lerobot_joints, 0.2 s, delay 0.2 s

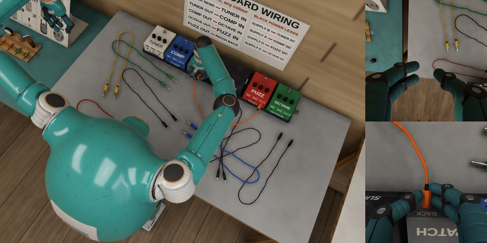R joints 93 27 -74 57 86 -85 -46, 582 -51 879, 0 0 -100, -8 100 0, 8, tips 0 -13 145, 12 12 146, -12 13 146. L joints 69 105 -23 107 -64 115 -53, 332 420 1172, 0 1 -100, 6 -100 -1, 22, tips 0 20 146, 12 -18 146, -12 -18 146. Torso joints 467. Base. Camera -141 -321 2087, 37 17 -91, 49 -87 4
{"right_j1.pos": 93.3, "right_j2.pos": 27.0, "right_j3.pos": -73.8, "right_j4.pos": 57.1, "right_j5.pos": 85.6, "right_j6.pos": -84.9, "right_j7.pos": -45.8, "right_grip.pos": 6, "right_thumb_x.pos": 0.0, "right_thumb_y.pos": -12.5, "right_thumb_z.pos": 145.0, "right_index_x.pos": 11.5, "right_index_y.pos": 12.2, "right_index_z.pos": 146.4, "right_middle_x.pos": -11.5, "right_middle_y.pos": 12.7, "right_middle_z.pos": 146.4, "left_j1.pos": 68.9, "left_j2.pos": 104.7, "left_j3.pos": -23.1, "left_j4.pos": 107.2, "left_j5.pos": -64.0, "left_j6.pos": 115.0, "left_j7.pos": -53.5, "left_grip.pos": 17, "left_thumb_x.pos": 0.0, "left_thumb_y.pos": 20.2, "left_thumb_z.pos": 145.6, "left_index_x.pos": 11.5, "left_index_y.pos": -18.5, "left_index_z.pos": 146.1, "left_middle_x.pos": -11.5, "left_middle_y.pos": -18.5, "left_middle_z.pos": 146.1, "t1.pos": 466.6, "forward.pos": 0.0, "left.pos": 0.0, "turn_left.pos": 0.0}

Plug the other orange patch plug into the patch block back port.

{"right_j1.pos": 93.4, "right_j2.pos": 27.1, "right_j3.pos": -73.8, "right_j4.pos": 57.2, "right_j5.pos": 85.6, "right_j6.pos": -85.0, "right_j7.pos": -45.7, "right_grip.pos": 14, "right_thumb_x.pos": 0.0, "right_thumb_y.pos": -17.9, "right_thumb_z.pos": 145.2, "right_index_x.pos": 11.5, "right_index_y.pos": 17.9, "right_index_z.pos": 146.6, "right_middle_x.pos": -11.5, "right_middle_y.pos": 18.3, "right_middle_z.pos": 146.7, "left_j1.pos": 78.0, "left_j2.pos": 94.3, "left_j3.pos": -35.7, "left_j4.pos": 115.3, "left_j5.pos": -68.1, "left_j6.pos": 108.7, "left_j7.pos": -23.6, "left_grip.pos": 17, "left_thumb_x.pos": 0.0, "left_thumb_y.pos": 20.1, "left_thumb_z.pos": 145.6, "left_index_x.pos": 11.5, "left_index_y.pos": -18.8, "left_index_z.pos": 146.2, "left_middle_x.pos": -11.5, "left_middle_y.pos": -18.8, "left_middle_z.pos": 146.2, "t1.pos": 466.7, "forward.pos": 0.2, "left.pos": 0.0, "turn_left.pos": 0.0}
